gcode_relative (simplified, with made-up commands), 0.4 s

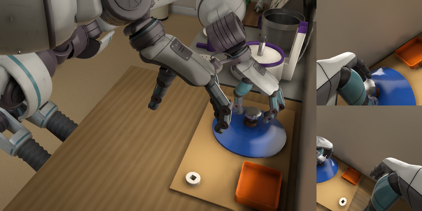R 658 -238 268, 0 0 -100, 100 0 0, 119, tips 21 -14 152, 30 130 154, 6 130 155. L 783 32 88, 0 2 -100, -100 2 0, 55, tips 21 -20 153, 30 -95 155, 6 -96 154. Base. Camera 785 -699 676, -29 71 -64, 93 38 -1

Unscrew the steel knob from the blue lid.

T2 G91 G1 X-0.7 Y0.8 Z-0.4 A0.1 B-0.4 C-33.9 S55.8
